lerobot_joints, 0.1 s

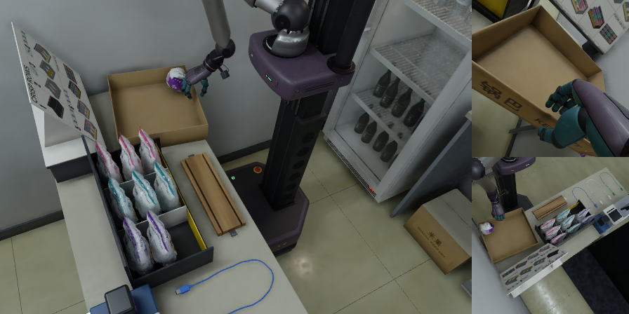R joints 55 72 -7 124 -39 -53 -15, 281 -224 897, -1 -7 -100, 99 -13 0, 35, tips 15 22 125, 21 72 126, 4 72 125, -13 73 121, -27 75 109. Torso joints 918. Base. Camera 683 838 1896, -32 -55 -77, -90 42 8
{"j1.pos": 55.0, "j2.pos": 72.3, "j3.pos": -6.5, "j4.pos": 124.1, "j5.pos": -39.2, "j6.pos": -53.4, "j7.pos": -15.4, "grip.pos": 37, "thumb_x.pos": 15.1, "thumb_y.pos": 21.9, "thumb_z.pos": 124.6, "index_x.pos": 20.9, "index_y.pos": 72.1, "index_z.pos": 125.5, "middle_x.pos": 4.0, "middle_y.pos": 72.0, "middle_z.pos": 125.3, "ring_x.pos": -12.7, "ring_y.pos": 73.2, "ring_z.pos": 121.5, "little_x.pos": -27.4, "little_y.pos": 75.1, "little_z.pos": 109.3, "t1.pos": 917.7, "forward.pos": 0.0, "left.pos": 0.0, "turn_left.pos": 0.0}

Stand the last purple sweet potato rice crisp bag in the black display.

{"j1.pos": 55.0, "j2.pos": 72.4, "j3.pos": -6.5, "j4.pos": 124.1, "j5.pos": -39.1, "j6.pos": -53.5, "j7.pos": -15.4, "grip.pos": 25, "thumb_x.pos": 15.1, "thumb_y.pos": 28.2, "thumb_z.pos": 124.6, "index_x.pos": 20.9, "index_y.pos": 66.9, "index_z.pos": 125.5, "middle_x.pos": 4.0, "middle_y.pos": 67.0, "middle_z.pos": 125.3, "ring_x.pos": -12.7, "ring_y.pos": 68.2, "ring_z.pos": 121.5, "little_x.pos": -27.4, "little_y.pos": 70.1, "little_z.pos": 109.3, "t1.pos": 917.7, "forward.pos": -0.1, "left.pos": 0.0, "turn_left.pos": 0.0}
